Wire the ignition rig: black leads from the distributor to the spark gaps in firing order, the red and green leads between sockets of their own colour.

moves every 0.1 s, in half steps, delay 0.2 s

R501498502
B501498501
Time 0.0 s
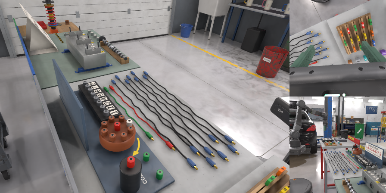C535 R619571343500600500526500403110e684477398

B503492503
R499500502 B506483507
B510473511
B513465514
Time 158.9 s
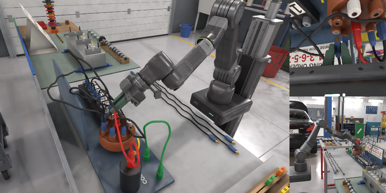C535 R476613384431570480531502405014e582537449

R501498503
R499498504
hold
hold
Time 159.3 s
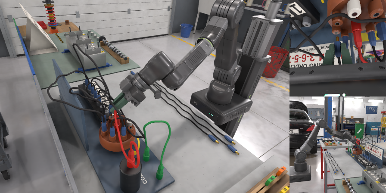C535 R476613384431570480530502405014e582537449

hold
hold
hold
hold
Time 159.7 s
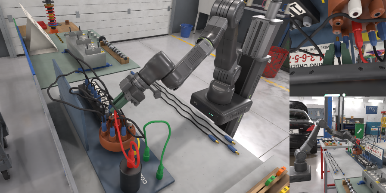C535 R476613384431570480530502405014e582537449

R503504502
R505510503
R503512502501500503500
R501510503
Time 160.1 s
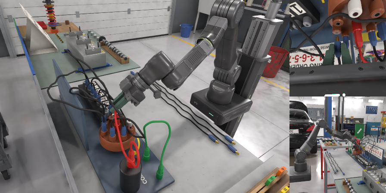C535 R476614384431570480530502405014e582537449

R501512503500500500500
R501516503
R502520501
R502526501499500497500
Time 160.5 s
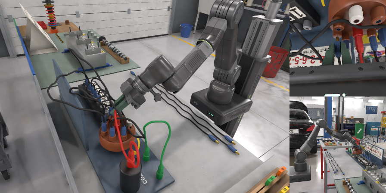C535 R476617384431569480530503405014e581538449

R502534501502500494500
R502538501
R502544501503500492500
R499550502
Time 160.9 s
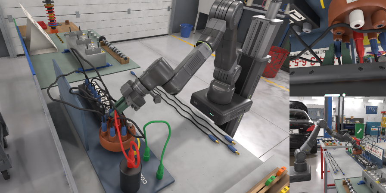C535 R476618384430569479531502405014e580539448

R499546502
hold
R502530501
R502518501503502495500
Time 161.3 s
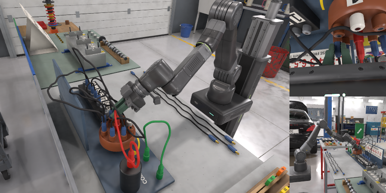C535 R476620384430568479531502405014e580539448

R502506501
R502496501501500498500
R503494502
hold
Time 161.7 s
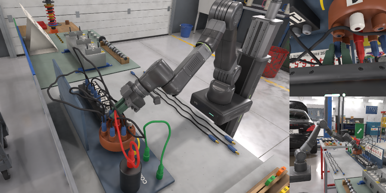C535 R476620384431569480530502405014e580539448

hold
R503492502500500500510
R503492502500500500509
hold
hold
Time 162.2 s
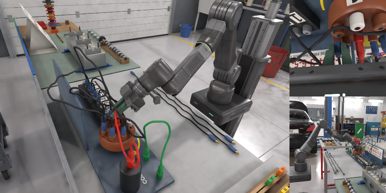C535 R476620384431570480530503405014e580539448

R502500501
hold
R505496503
R517484507
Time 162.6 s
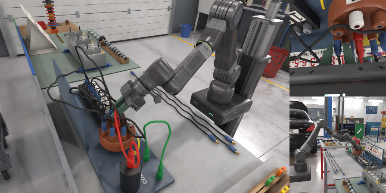C535 R476619384431569480530503405023e581539448

R539470514502504494500
R561458524504512486500
R576462534505522474500
R588480541507530461500
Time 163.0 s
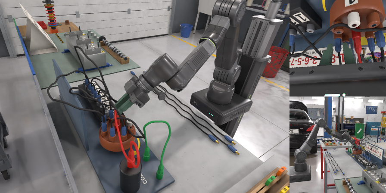C535 R482615386433572482528503404023e584536450

R594500543506538451500
R596516544504540447500
R596528544500542445500
R597534542496542445500
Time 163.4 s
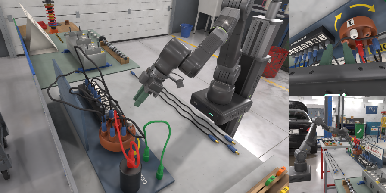C535 R500612394453588498506501400023e592531454

R598534536491542444500
R599534532488542446500
R599530527485542447500
R601526521479542448500
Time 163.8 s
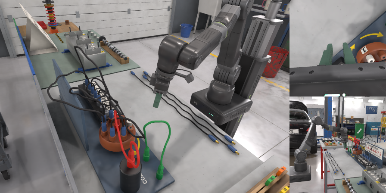C535 R520619402492600502476500403023e593530456

R601522514475542450500
R603520508472542452500
R600518501468542455500
R598518497465542455500
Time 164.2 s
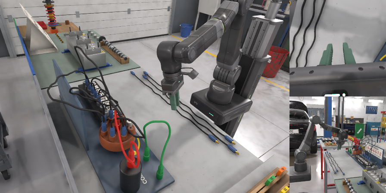C535 R542624406526595484448500415023e594527463

R593522490464540460500
R584526481464536467500
R566526476471530476500
R542524477481522482500
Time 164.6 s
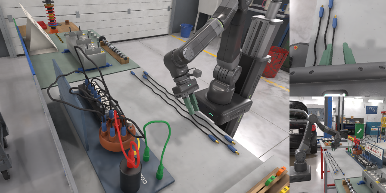C535 R562629404543576452425499433023e597523471

R523518484489512491500
R510508492495504497500
hold
hold
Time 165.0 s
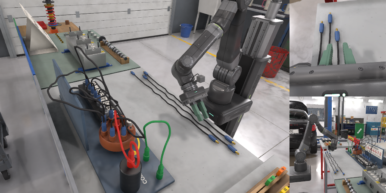C535 R570633400543565437417500444023e596524471

hold
R508510491
R516522479
R526538464
R533546454498500499500
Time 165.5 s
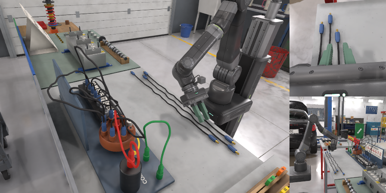C535 R571635398543565437417500444023e596524470

R533546454
R526536464
R520524477
R510514488
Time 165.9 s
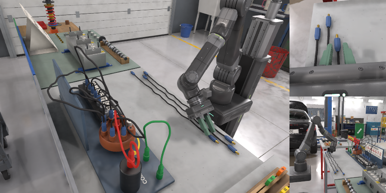C535 R577644389543564436417500444023e593528461

R505504496
hold
R502498501500500500477
hold
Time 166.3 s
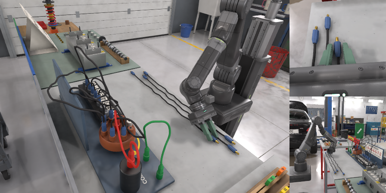C535 R579647386543564436417500444023e592530457

hold
hold
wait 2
R499482504505496503500
R496462507512490508500
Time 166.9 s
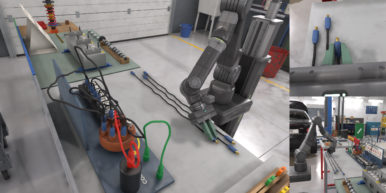C535 R579647386543564436417500444014e592529457

R483440511518480517500
R465428513527470525500
R442426519532464531500
R421432522535460538500
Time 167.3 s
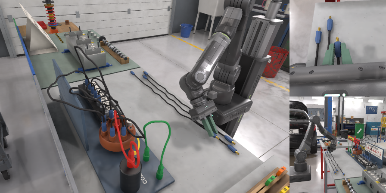C535 R578640387544571445422500438014e597526461

R405438524533460541500
R398444524532460543500
R394448523528458545500
R391450519524458547500
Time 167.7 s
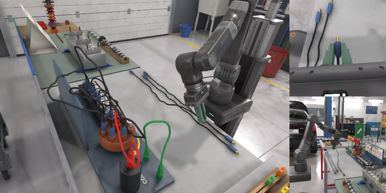C535 R562625392533591476442499418014e601525462

R389452515519458551500
R384456512516458552500
R381462505512458551500
R380468497508456553500
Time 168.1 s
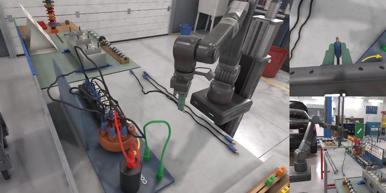C535 R539614395504600499469500405014e599527458

R379478487502456554500
R379488480499458552500
R382500472496460550500
R392508467495462547500
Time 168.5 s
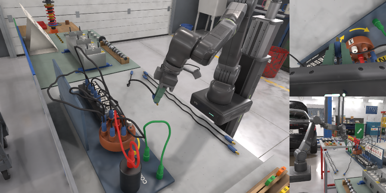C535 R513607395467594500500500400014e597528456

R413520471495470537500
R437528480495480523500
R463528490497490512500
R485524497
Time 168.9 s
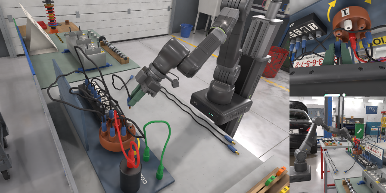C535 R491609388440579486525501403014e590532454

R497512501
R499504502
hold
hold
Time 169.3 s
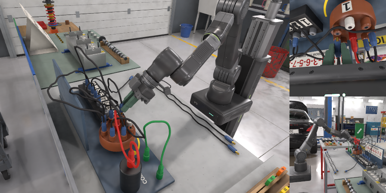C535 R485614386437576482529502404014e587534452

hold
R502502501
R503508499497500501500
R503510499
R503510502
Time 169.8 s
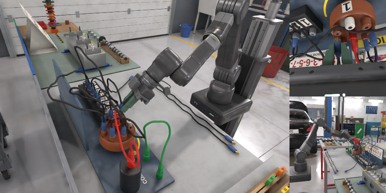C535 R485614386437576482529501404014e587534451

R502512504
R501516503
R500520500501500498500
R502526501
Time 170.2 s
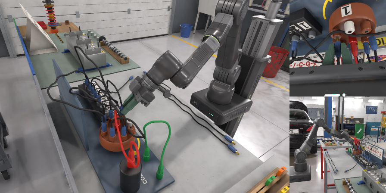C535 R486617386437575481529500404014e586534451

R502534501501500496500
R501538503502500494500
R499544502
R499550502504500491500
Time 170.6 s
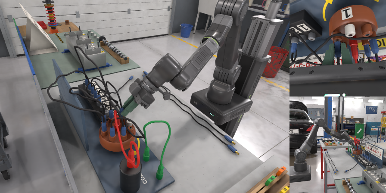C535 R486618386436575481529500404014e585535450

R499550502
R500542500
R502530501503500492500
R502518501503500495500
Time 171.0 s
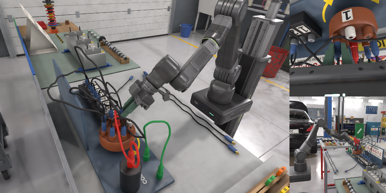C535 R485620386436575480530500405014e585536450

R502506501502500497500
R502496501
R502492501
R502492501500500500500
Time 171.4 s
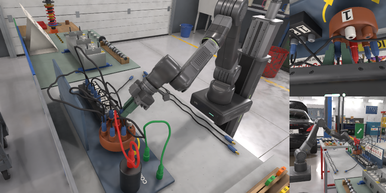C535 R485620386437575481530500405014e585535450

hold
hold
R502498501500500500500
hold
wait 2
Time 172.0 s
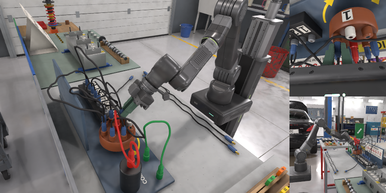C535 R485620386438576481530501405014e585535450

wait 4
R502498501500500500510
R502498501500500500509
hold
hold
hold
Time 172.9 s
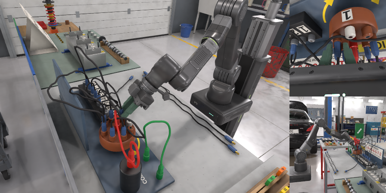C535 R485620386438576481530501405024e585535450

R507490504499500502500
R516478508
R537460520501496496500
R559446534504492486500
R568448560510484473500
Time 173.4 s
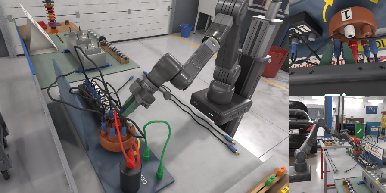C535 R487618387437576481530500405023e587534451

R569468584518476459500
R552494606523470451500
R529518622527468448500
R502532631531466449500
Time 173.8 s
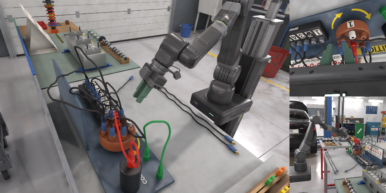C535 R500608398454587481540501408023e595526463

R483536635534466448500
R468538635538466450500
R461538635541468455500
R457538634544468459500
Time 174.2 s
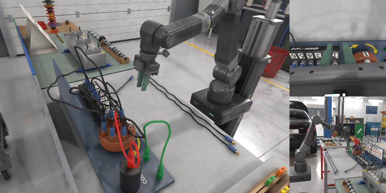C535 R502614425492600495562501421023e586528467

R454536635545468460500
R451534636549466463500
R451534636551466467500
R456536632550468471500
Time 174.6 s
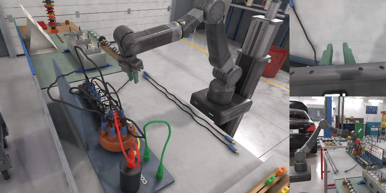C535 R493621453520594526579500439023e566540464

R466540624549472477500
R478538598537478484500
R491530568524484489500
R498518539514492497500
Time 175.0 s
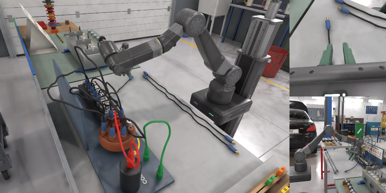C535 R483629480529573562591500458023e550554464

R501508517507496500500
hold
R503498499500500500500
hold
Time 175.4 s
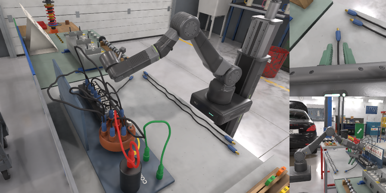C535 R482634490527564572594500465023e547557465

R506504506
R510514518
R517528535503500499500
R522542550
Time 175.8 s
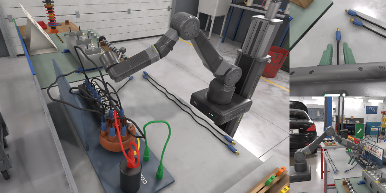C535 R482634490527564572594500465023e547556465

R524546554503500499500
R521540548
R516528534
R512518522
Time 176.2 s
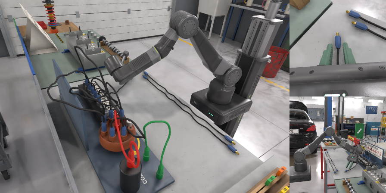C535 R486642500528563573594500465023e546556469

R508508510
hold
hold
R503498499500502500477
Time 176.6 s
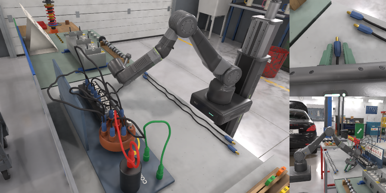C535 R488647505528562573594500465023e545556471

hold
hold
hold
hold
hold
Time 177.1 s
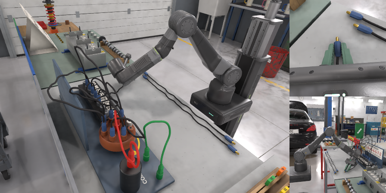C535 R489647505528562573593500464014e545556471

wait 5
R504498498
hold
hold
hold
R501480496493502503500
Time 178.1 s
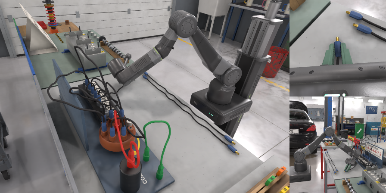C535 R489647505528562573593500464014e545556471

R498460484486504507500
R496440459468508515500
R491432427455514521500
R485438392446518527500
R479452369442518529500
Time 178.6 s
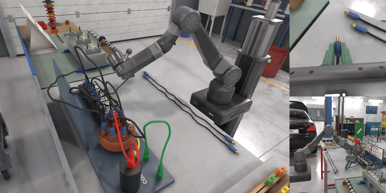C535 R488640501527572564592500461014e550550473

R475462356440518532500
R474466354441518535500
R474468351441518538500
R471468351442520541500
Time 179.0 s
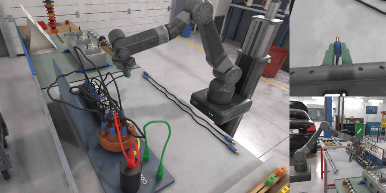C535 R483629475515595526586501449014e561541473

R466468353445520543500
R462468355447518544500
R456472360450518543500
R451476371455516542500
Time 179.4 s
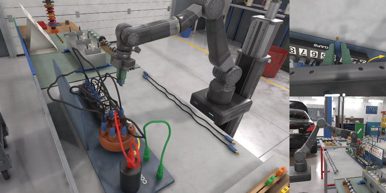C535 R477622443486598486577501437014e570535472

R452496401465512535500
R459512432476508525500
R474522463487504513500
R490522486
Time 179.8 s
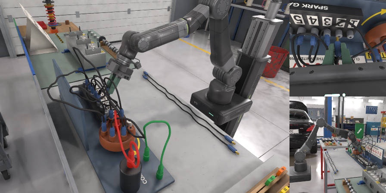C535 R467618416457581460569501428014e573534467

R498514499499500502500
hold
hold
hold
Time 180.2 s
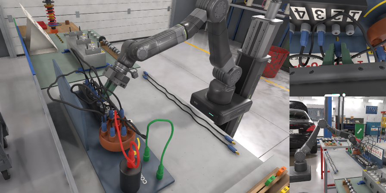C535 R463622412452576456568501427014e571537465

hold
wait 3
R499504502
R496510502
R498512503
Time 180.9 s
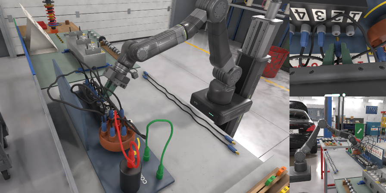C535 R463622412452576456568501427014e571537465

R501512503
R502512501
R500516500
R500520500
